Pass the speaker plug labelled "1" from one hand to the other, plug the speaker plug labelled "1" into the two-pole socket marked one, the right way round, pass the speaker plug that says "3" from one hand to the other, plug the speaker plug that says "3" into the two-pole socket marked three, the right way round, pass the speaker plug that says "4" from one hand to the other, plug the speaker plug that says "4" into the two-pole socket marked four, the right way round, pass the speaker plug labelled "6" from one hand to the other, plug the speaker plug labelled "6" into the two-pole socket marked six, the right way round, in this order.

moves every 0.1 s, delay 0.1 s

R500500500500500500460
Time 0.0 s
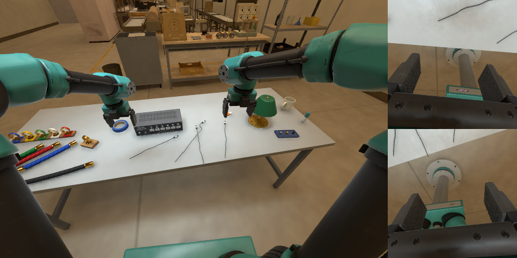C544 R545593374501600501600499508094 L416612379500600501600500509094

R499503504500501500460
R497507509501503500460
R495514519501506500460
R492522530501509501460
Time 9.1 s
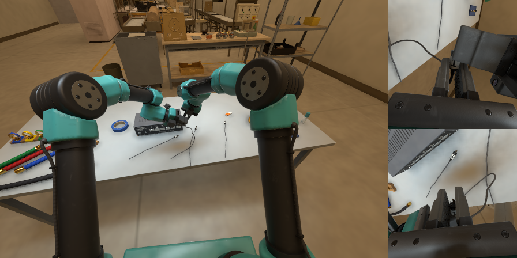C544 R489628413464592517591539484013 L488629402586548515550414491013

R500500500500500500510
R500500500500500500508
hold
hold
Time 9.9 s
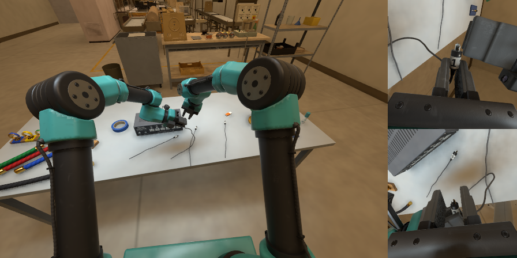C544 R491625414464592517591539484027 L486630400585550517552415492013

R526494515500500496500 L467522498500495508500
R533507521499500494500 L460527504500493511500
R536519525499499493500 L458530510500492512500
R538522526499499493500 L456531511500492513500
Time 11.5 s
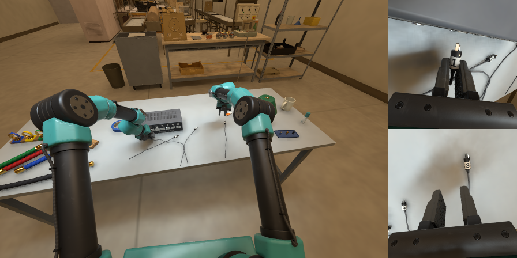C544 R554658456504599511599498484027 L432671415541583539585450515013

R519526514500499496500
R509520507
R502513503500500499500
hold
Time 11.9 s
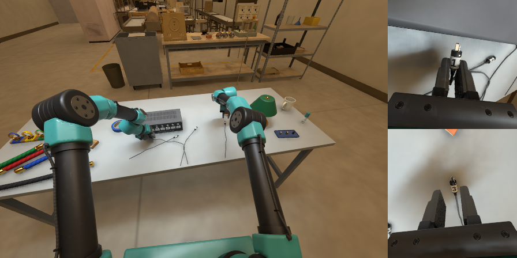C544 R559667460507599511599494484027 L432671415541583539585450515013

L500501500
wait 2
R500500500
hold
L499499501
L498499503
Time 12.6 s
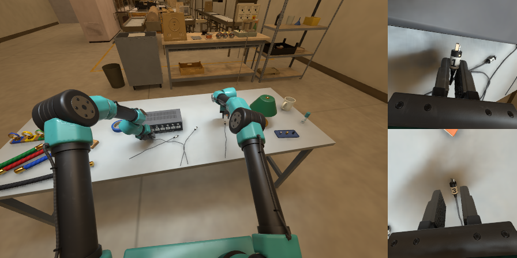C544 R559667460508599511599494484027 L432671415541583539585450515013

L497500505
L498500505
L499500505
L499500505
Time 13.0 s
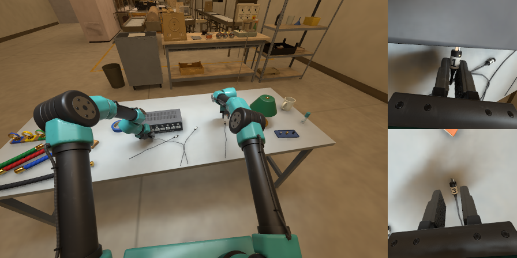C544 R559667460508599511599494484027 L431671418541583539585450515013

L499500504
L499500503
hold
hold
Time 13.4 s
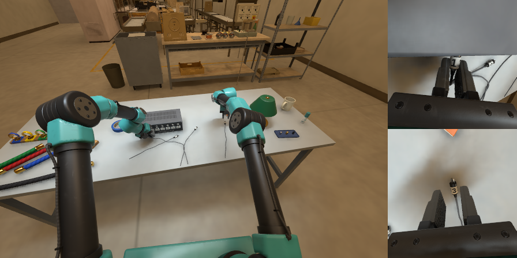C544 R559667460508599511599494484027 L431671418541583538585450515013

L499500503
L499500504
L499500506
L499500507501499501500
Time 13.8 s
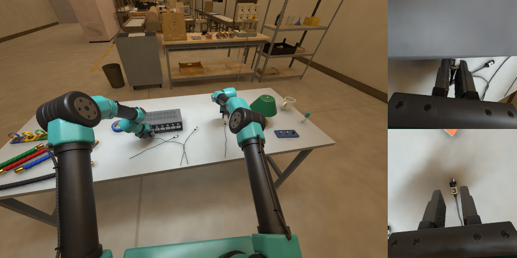C544 R559667460508599511599494484027 L431671419541583538585450515013

L499500508
L499500507
hold
hold
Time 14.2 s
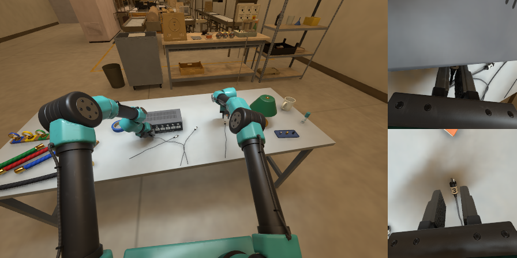C544 R559667460508599511599494484027 L430671420541583539586451516013

L499500502
L500500500
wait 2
L500499499
hold
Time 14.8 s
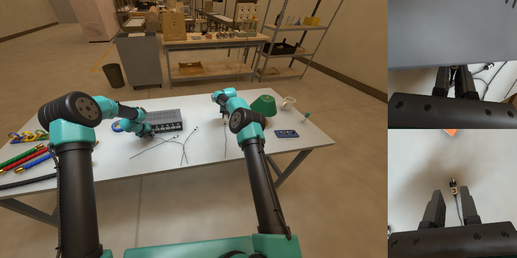C544 R559667460508599511599494484027 L430671420540583539586451516013

hold
hold
hold
hold
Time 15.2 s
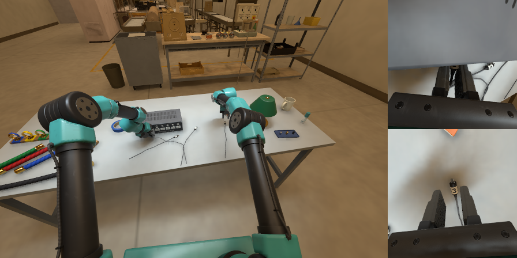C544 R559667460508599511599494484027 L430671420540583539586451516013

hold
hold
hold
hold
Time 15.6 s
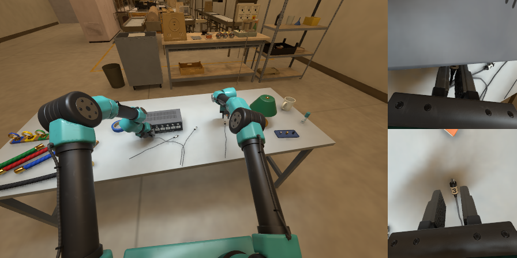C544 R559667460508599511599494484027 L430671420540583539586451516013

L500499499500500500510
L500499499500500500508
hold
hold
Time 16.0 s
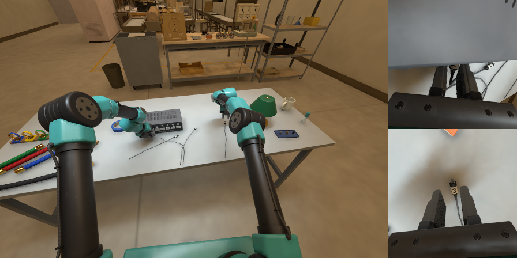C544 R559667460508599511599494484027 L430671420540583539586451516021

hold
R500503501 L499498498
R501508502 L497493495
R502515504 L495485489
R503522506 L494477483
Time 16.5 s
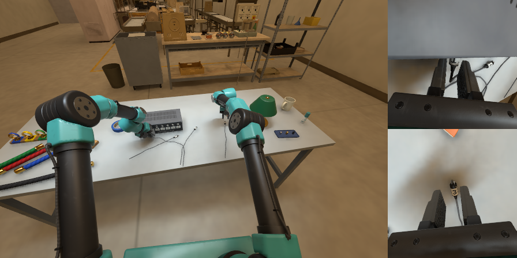C544 R560669461508599511599494484027 L429668418540583539586451516021

R502524506 L497473479
R502520505 L501471478
R501512503 L503476482
R501507502 L502484487
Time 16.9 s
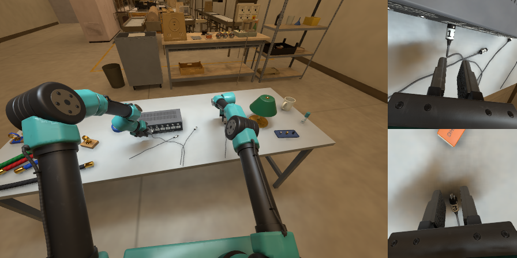C544 R561678463507599511599494484027 L429656409540583539586451515021

L501492493
R500501500
hold
R500500500500500500473
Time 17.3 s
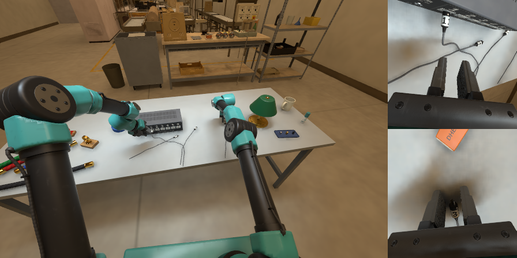C544 R561679463508599511599494484027 L429653407540583539586451516021

hold
hold
hold
hold
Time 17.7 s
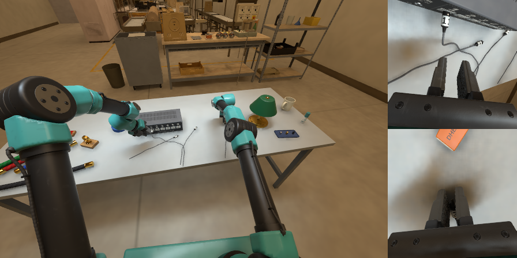C544 R561679463508599511599494484012 L429653407540583539586451516021

hold
L501500497498502501509
L503501493496504502500
L506502487493506504500
L508503482490508507500
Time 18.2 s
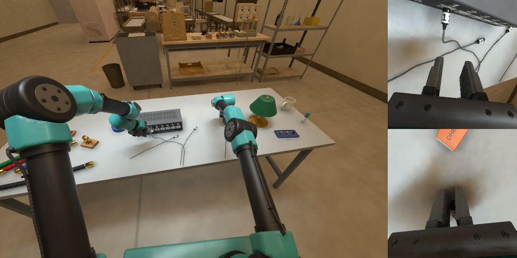C544 R561679463508599511599494484012 L430654404540585534587453514030

L509503480488510508500
L509503479487510508500
L508502478487510509500
L508502478488511509500
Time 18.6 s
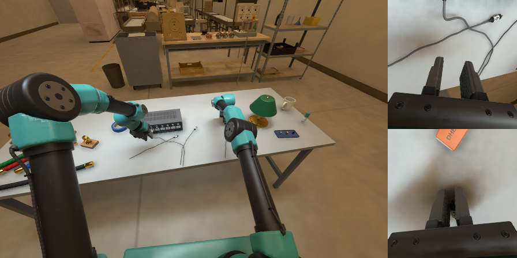C544 R561679463508599511599494484012 L434655395533594512594466508030

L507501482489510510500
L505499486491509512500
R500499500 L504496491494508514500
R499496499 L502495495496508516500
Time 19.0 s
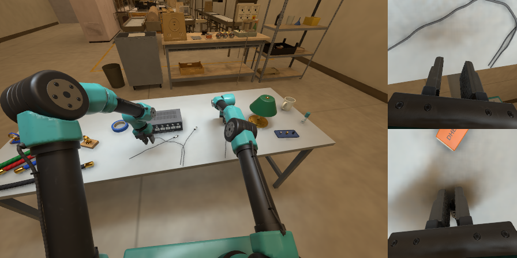C544 R561679463508599511599494484012 L437655388517598494599483498030

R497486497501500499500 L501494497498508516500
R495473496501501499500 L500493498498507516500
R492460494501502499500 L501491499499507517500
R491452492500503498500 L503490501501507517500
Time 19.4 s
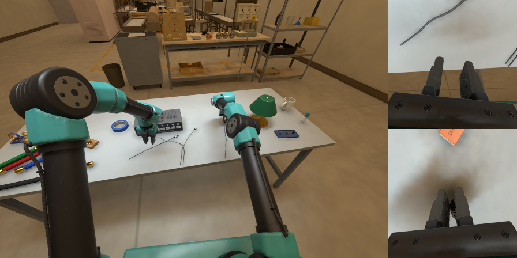C544 R559671462509599512598493483014 L437652387492599490599507487030

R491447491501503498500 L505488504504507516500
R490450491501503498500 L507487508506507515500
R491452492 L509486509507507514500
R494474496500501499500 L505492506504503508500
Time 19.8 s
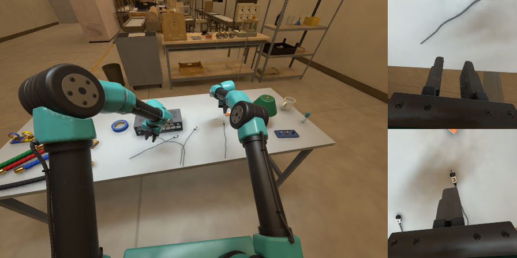C544 R555648458512598513597491479000 L440646389467595498592531478030

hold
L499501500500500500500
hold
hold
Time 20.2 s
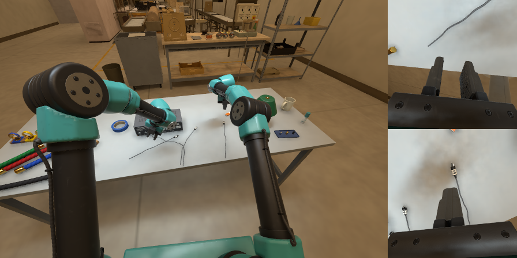C544 R554644458513598513597490478000 L441645390463593501590536477030

R501506501500499500526
R502513502499498501500
R505524503499496502500
R506533504499494503500
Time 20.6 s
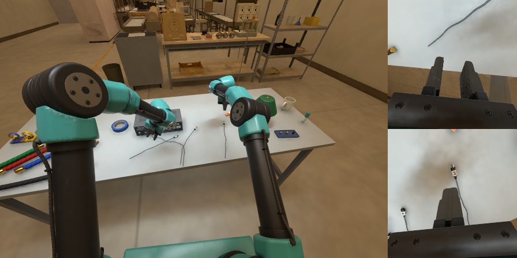C544 R555648458512598513598491480000 L441645390463593501590536477030

R506538504498494502500
R504536504499496502500
R503527502500498501500
R502517500
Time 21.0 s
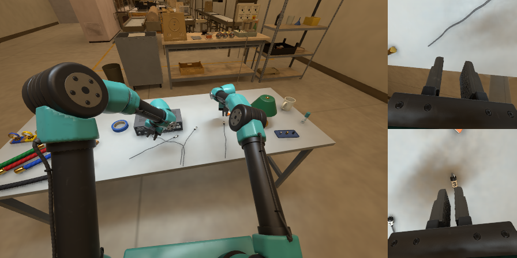C544 R557665460508599511599494488025 L441645390463593501590536477030

R500507500
hold
hold
hold
R500505502
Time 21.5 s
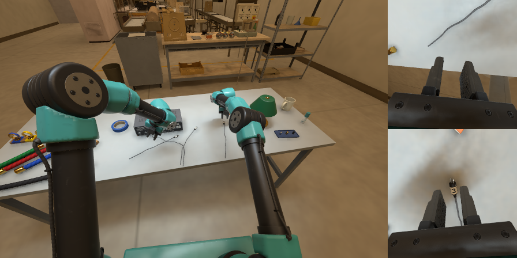C544 R557667460508599512599494488026 L441645390463593501590536477030

R501511503
R502519505
R502523507
R502524506
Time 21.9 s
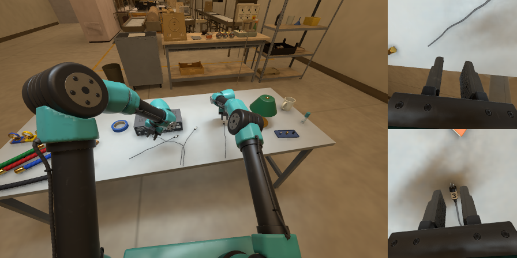C544 R558673461508599511599494488026 L441645390463593501590536477030

R502516504
R501510502
R500505501
hold
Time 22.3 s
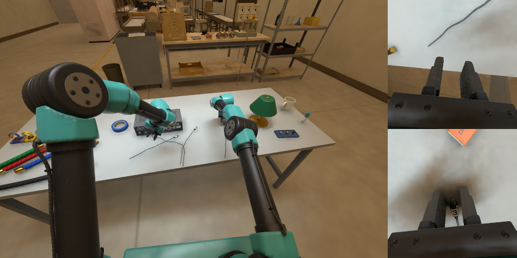C544 R558679463508599512599494488026 L441645390463593501590536477030

hold
R500500500500500500474
hold
hold
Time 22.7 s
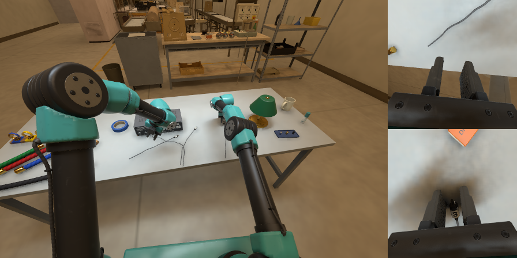C544 R559679463508599512599494488017 L441645390463593501590536477030

hold
hold
hold
R500493500 L507500501501502502500
R500484500 L515500502503504503500
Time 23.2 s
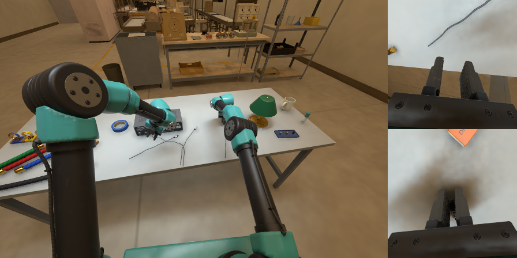C544 R559679463508599511599494488012 L441645390463593501590536477030

R500471500 L527500504506506505500
R499461500 L536499507509508508500
R500454499 L544500507510511510500
R498457496499501500500 L544500507510511509500
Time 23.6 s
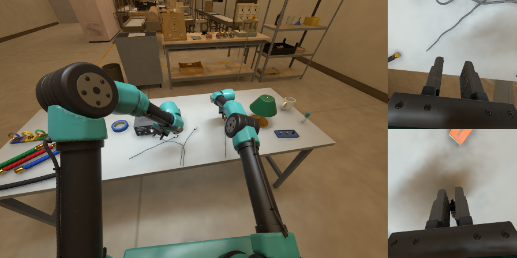C544 R558665463508599512599494488012 L454645392455588515583548472030

R494465488499504498500 L545500507510511509500
R489475478498508497500 L544500507510511509500
R485485468497511496500 L544499507509511509500
R480491461497513495500 L544499507509510509500
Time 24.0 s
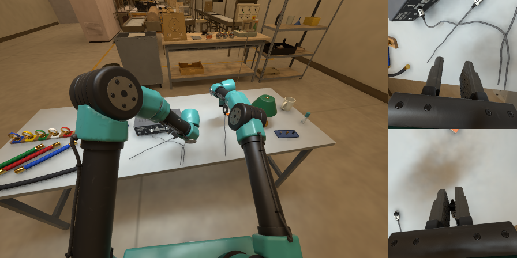C544 R555652456512599509597490479012 L474645395447577535570563467030

R479495458497514494500 L544499507510510509500
R478495457497515494500 L545499507510511509500
R478495457497515494500 L546499507510511509500
R478494457496515494500 L547499507510511510500
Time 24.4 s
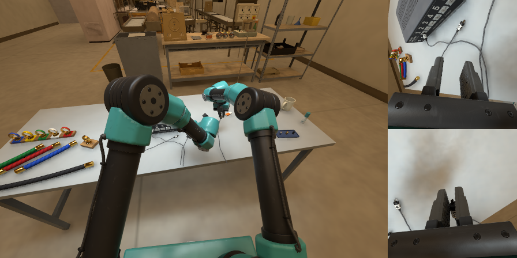C544 R545649438522598502589481459012 L494644398444563554555577467030

R478495458496515494500 L546499507510511510500
R479495460496515495500 L547499507510512509500
R483496469497511496500 L547499507510512509500
R490498481498507497500 L543499506509510509500
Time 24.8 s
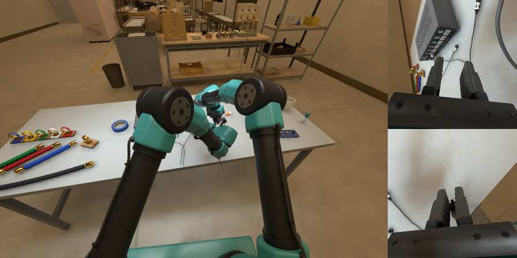C544 R536647420529595492577472442012 L515644401447545572537589472030

R495499490 L533499504507508507500
L522499503505506504500
L512499502503503502500
L504501501
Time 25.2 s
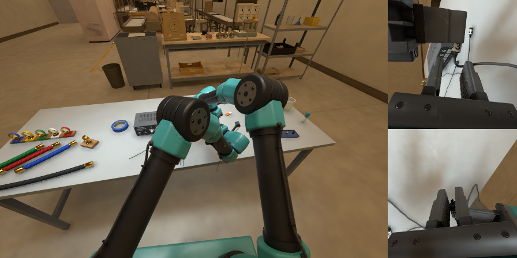C544 R534646416530595490574470439012 L528643403452533581526594477030

hold
hold
hold
hold
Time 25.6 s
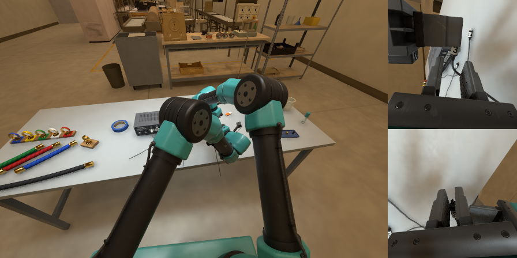C544 R534646416530595489574470439012 L528643403452533581526594478030

hold
hold
hold
hold
L498502505
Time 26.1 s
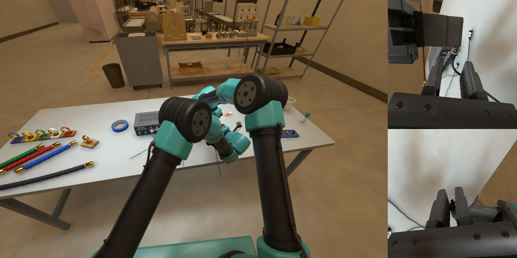C544 R534646416530595489574470439012 L528643403452533581526594478030

L495504510
L493505513
L494505514499500500500
L495505511
